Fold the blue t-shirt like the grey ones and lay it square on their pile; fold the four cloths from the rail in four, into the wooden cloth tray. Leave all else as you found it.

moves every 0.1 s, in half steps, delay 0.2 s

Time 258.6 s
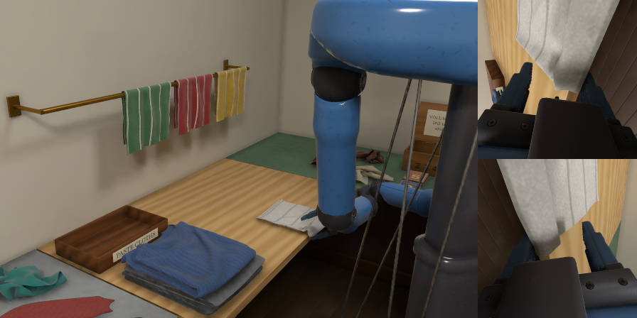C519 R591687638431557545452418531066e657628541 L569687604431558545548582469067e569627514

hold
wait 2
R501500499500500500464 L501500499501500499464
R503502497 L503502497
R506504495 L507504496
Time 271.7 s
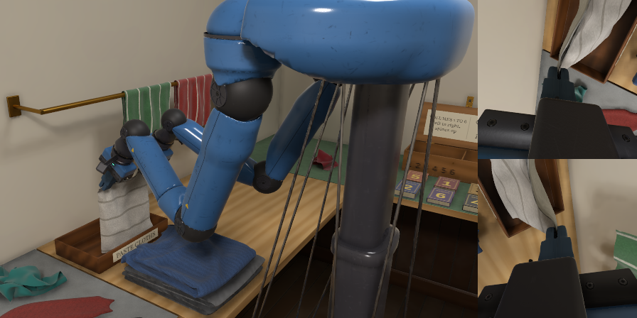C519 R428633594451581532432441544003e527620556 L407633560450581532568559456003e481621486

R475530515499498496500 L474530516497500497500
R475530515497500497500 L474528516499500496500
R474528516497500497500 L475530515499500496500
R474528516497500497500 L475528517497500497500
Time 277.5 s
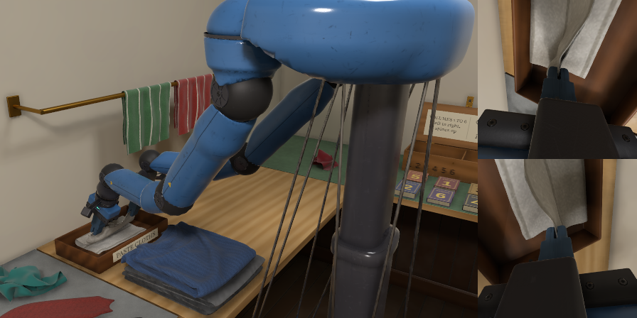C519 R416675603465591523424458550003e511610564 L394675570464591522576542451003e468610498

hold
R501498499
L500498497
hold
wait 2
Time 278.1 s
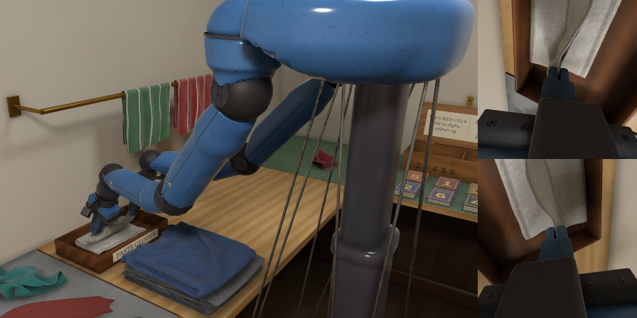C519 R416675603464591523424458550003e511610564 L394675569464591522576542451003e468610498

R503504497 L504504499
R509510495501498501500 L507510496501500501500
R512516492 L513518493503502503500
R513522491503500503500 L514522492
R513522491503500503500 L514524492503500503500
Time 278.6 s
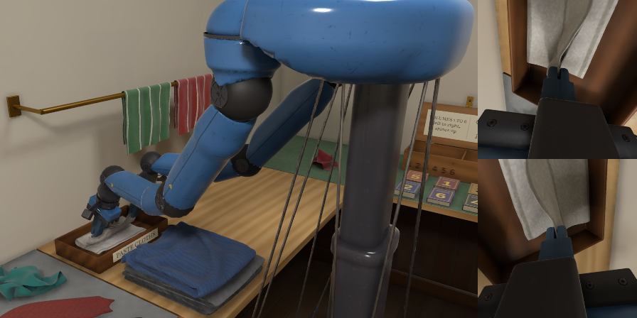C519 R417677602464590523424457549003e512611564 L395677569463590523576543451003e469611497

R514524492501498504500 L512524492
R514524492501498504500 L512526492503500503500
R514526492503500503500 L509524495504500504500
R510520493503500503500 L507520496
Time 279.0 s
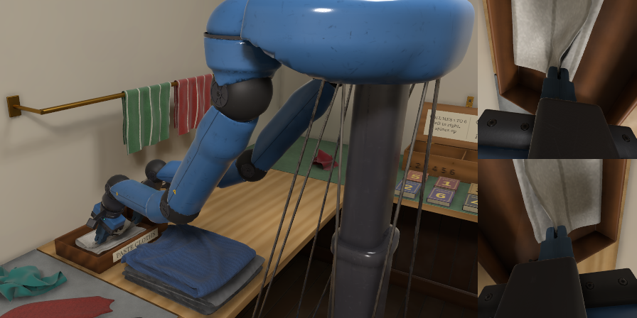C519 R420682601461589525425454548003e516614562 L398682567462589525575545451003e472614494

R506514495503500503500 L507514496503500503500
R503508497 L503506497
hold
hold
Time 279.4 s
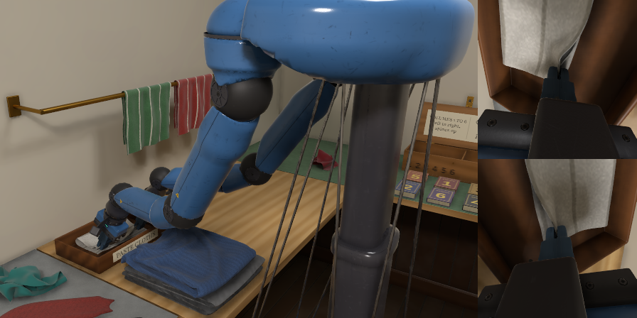C519 R421686599459587527426451547003e519616560 L399686566460587527573549452003e474616492

hold
hold
R500500500500500500512 L500500500500500500512
hold
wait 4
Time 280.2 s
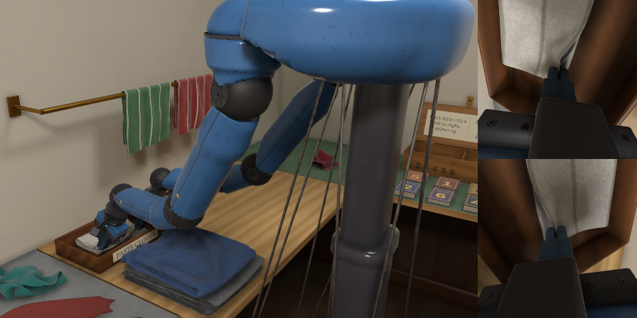C519 R422686599459587527426451547006e520616560 L399686566459587527573549453005e474616492

hold
hold
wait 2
R506488495 L506488497
R512476492 L512476492
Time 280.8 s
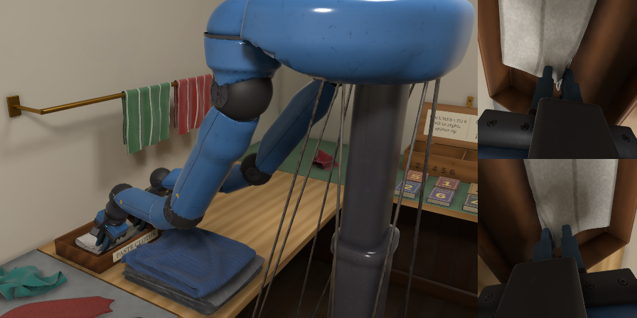C519 R422686599459587527426451547015e520616560 L399686566459587527573549453015e474616492

R517464489 L519464488
R520454487 L522454488
R522450488499500499500 L522450488499500499500
R519448494 L519448491
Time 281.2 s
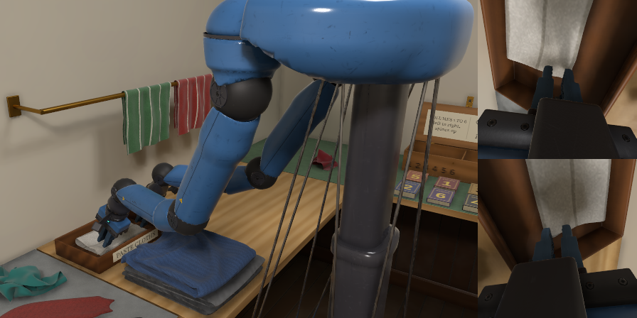C519 R424680598459587526426451547015e523618559 L402680564459587527573549453015e477618489

R516448499 L514448495
R515448502499502499500 L514448495499500499500
R514446503 L513446496
R513446505499500499500 L513446499497500500500
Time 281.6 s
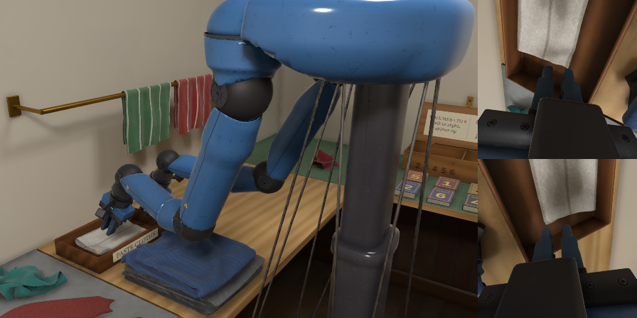C519 R428669596460588526426452547015e528621557 L406669563460588527574548452015e480621486

R511456506 L508456500
R505468506 L504468502499498499500
R503484503 L501484501
L501496501
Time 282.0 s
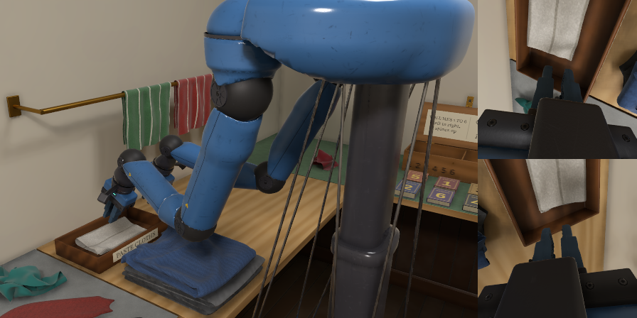C519 R431658597460588525426453548015e529621558 L408658562460588525574547452015e481621486

hold
hold
R508480506500500503531 L508480503503502503531
R517458512503500506500 L515458508505502506500
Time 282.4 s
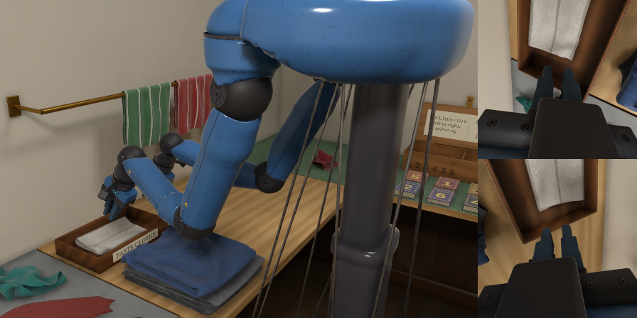C519 R431657597461588525426453548015e529621558 L408657562461589525575546452015e481621487

R526436517507500510500 L524438514505500509500
R533422521508500512500 L529422520507500513500
R536416527508502512500 L532414522508500514500
R534416531508502512500 L532414522508500512500
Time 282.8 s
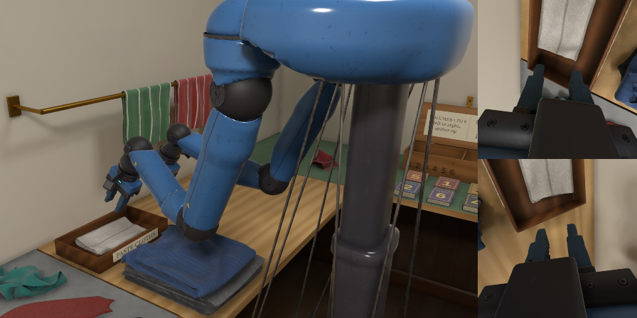C519 R435647600456585528429448546035e532622558 L412647565456585528572552453044e482621486

R530416532508500512500 L530414527508500512500
R528416534508500512500 L527416529509500513500
R527416535508500512500 L524418532508500512500
R525416536508500512500 L524418535508500512500
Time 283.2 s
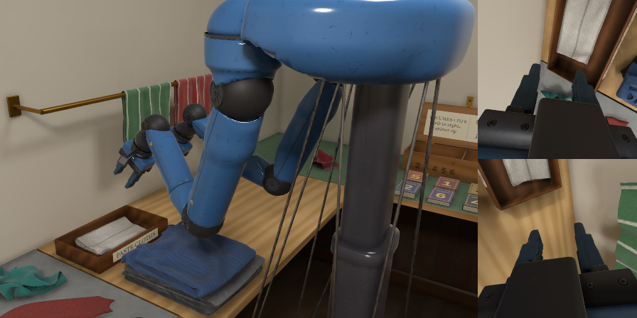C519 R443628607448579533434438543046e535623559 L419627570448578534566562457046e485621490

R525418539508500512500 L524416538508500512500
R528418542507500510500 L525416539507500510500
R528418545505500509500 L527418541505500509500
R525420545505500509500 L525420542505500509500
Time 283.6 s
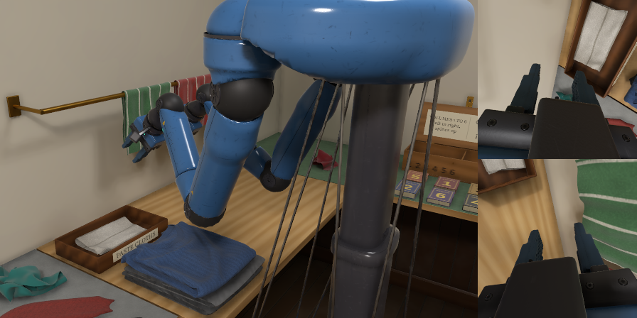C519 R449609615441572538440430539046e534622563 L425609578441571538560570461046e486617497

R525420545507500510500 L524420543505500509500
R526420546507502510500 L525420545505500509500
R525420548507502507500 L525420545507500510500
R524420546507500507500 L524420546507500510500
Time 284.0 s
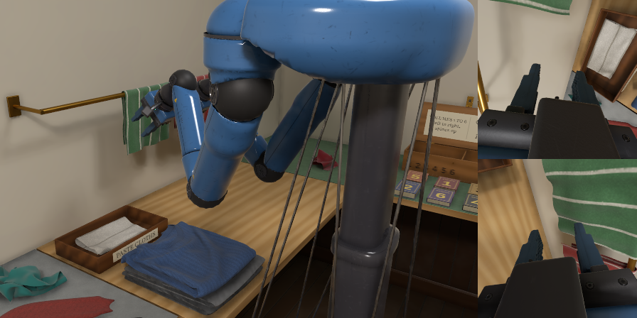C519 R455591625436565541445424536046e530618572 L430591588437566541555575464046e486610509

R518422546 L518422546
R511424550 L511424547
R498426557 L499426555
R488430558 L488430558
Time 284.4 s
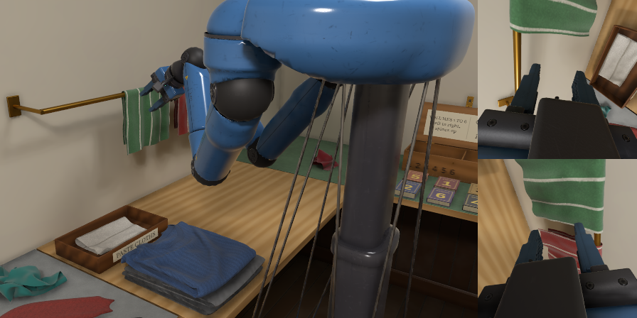C519 R459574636434561543449421533046e525611584 L435574598433561543551579467046e488600520

R487444548 L487444548
R490460534499500499500 L489460532
R495478515 L495478515
R500492503 L500490503
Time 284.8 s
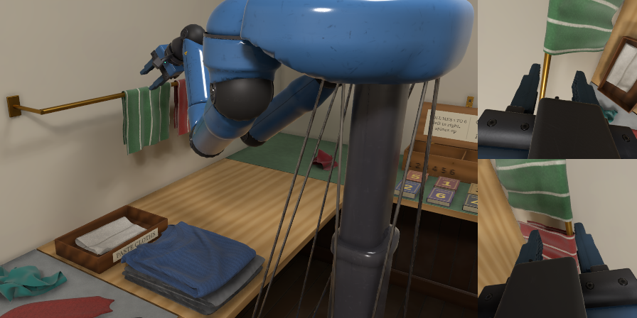C519 R457560648434562543448421534046e519598597 L433560609433561543551579467046e486585532

hold
L499500499499500499500
hold
L500500500
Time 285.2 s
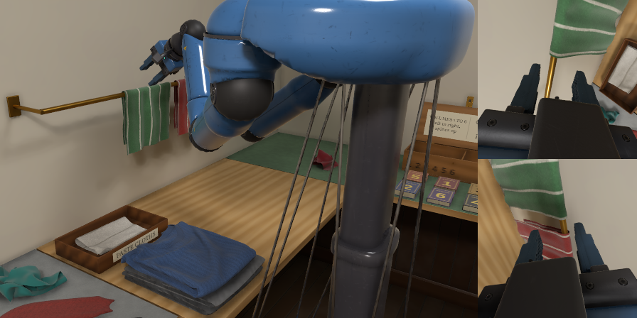C519 R457558649434562543448422534046e518595599 L433558610434561543551579467046e485582533

hold
hold
R493502504500500500494 L494502505501500499494
R485506511497500497500 L487508512499500496500
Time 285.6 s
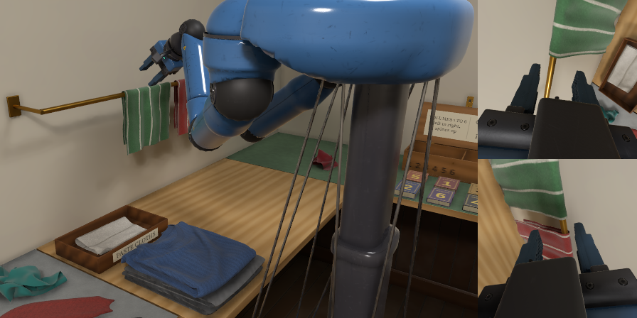C519 R457559649434562543448422534046e518595599 L433558611434562543552579466046e485581534

R477512519497500494500 L477514519496500496500
R469518523496500493500 L469518526496500493500
R468522524496500493500 L468522527496500493500
R472520523496500493500 L471522524496502493500
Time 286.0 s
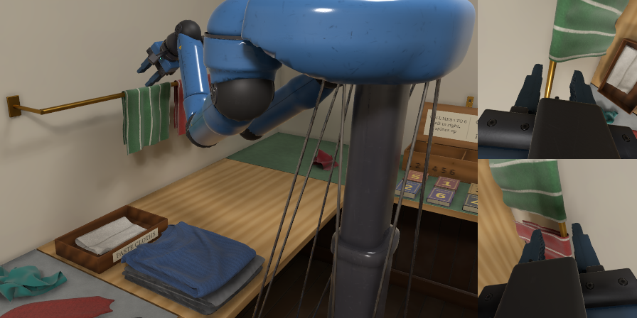C519 R453561652436565542446424535040e516593600 L429561614436564541554577465040e483579534

R474522522496500493500 L474522522496502493500
R474524519495500494500 L474522519496500493500
R472524517 L474526519
R472526517 L474528519
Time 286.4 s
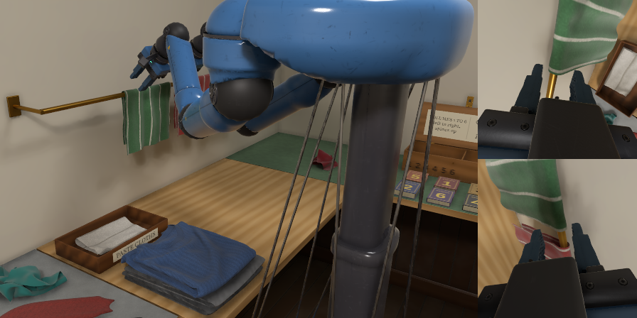C519 R446566657440570539441428538040e514590600 L422566619440569539558572462040e479574536

R472530517 L472530517
R474530516 L474530516
R481526512 L481526512
R488518508 L488518508
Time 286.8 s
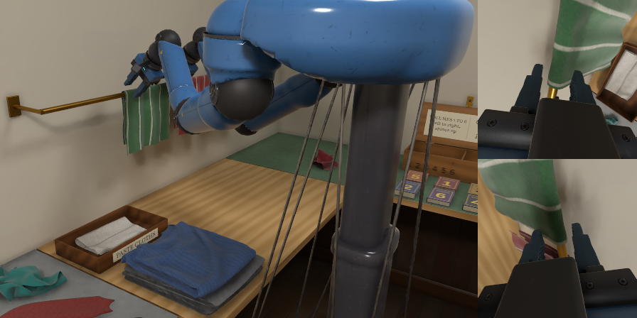C519 R440572661440571538441429539040e513590600 L416573624440571539559571462040e476571536

R494508503 L494508503
hold
hold
hold
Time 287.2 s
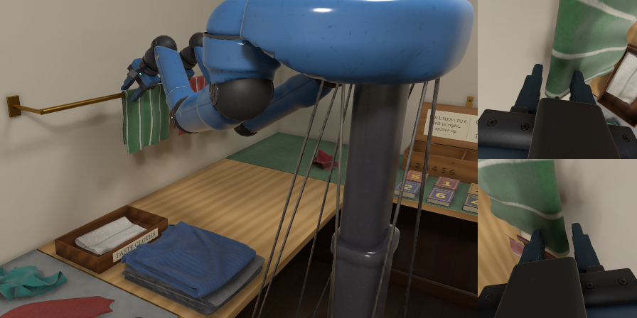C519 R438576663440570538441429538040e513590599 L413576625441570539559571462040e474570535

R500500500501500499497 L500500500500500500497
hold
hold
L501498499
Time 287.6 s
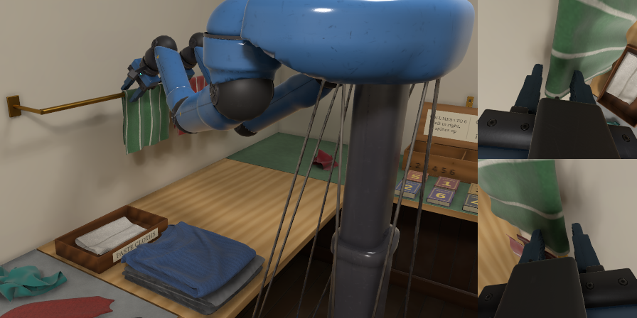C519 R438576663441571539441429538040e513590599 L413576625441570539559571462040e474570535

L501498499500500500497
R501498499499500501497
L500498500500500500497
R500500500500500500497
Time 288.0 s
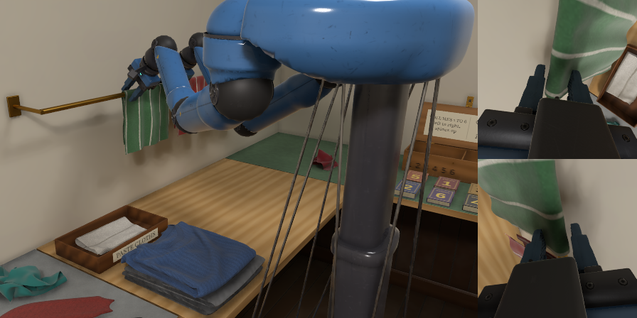C519 R438576663441571539441429538034e513590599 L414576625441570539559571462034e474570535

R500500500 L500500500500500500497
R501498499500500500497 L501500499
R501498499 L501500499500500500497
R501498499500500500497
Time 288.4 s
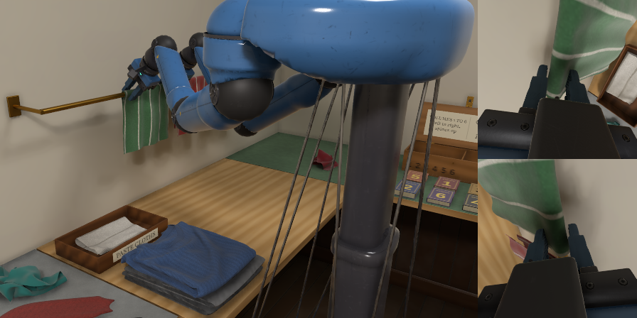C519 R438576663440571538441429538028e513590599 L413576625441570539559571462028e474570536

R500500500 L500498500500500500497
R500500500500500500497
L501500499500500500497
R501500499500500500497
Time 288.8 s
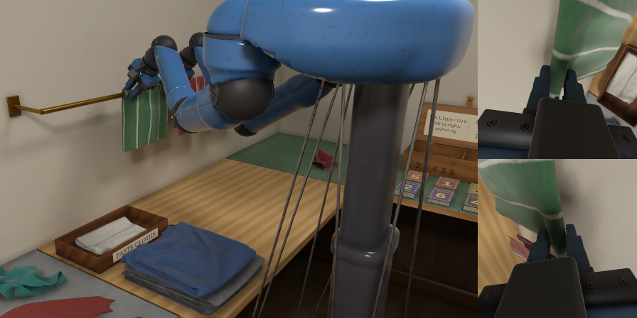C519 R438576663440570538441429538022e513590599 L413576625441570539559571462022e474570536

L501500499500500500497
R501500499500500500497
L501500499500500500497
R501500499500502500497
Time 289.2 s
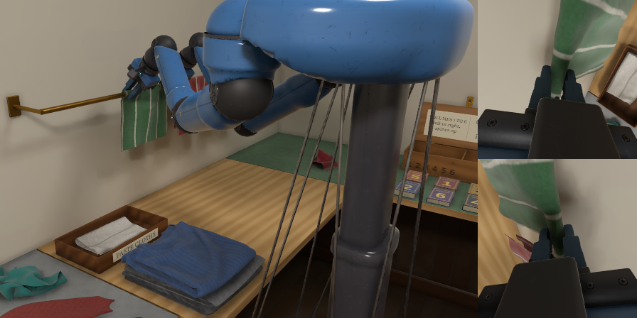C519 R438576663440570538441429538019e513590599 L413576625440570539559571462020e474570536

hold
hold
hold
hold
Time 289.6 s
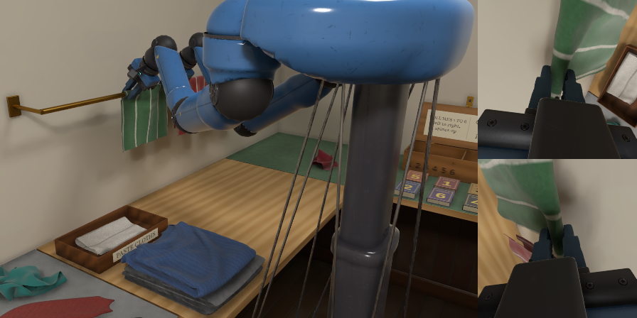C519 R438576663440570539441429538019e513590599 L413576625440570539559571462019e474570535

hold
hold
hold
hold
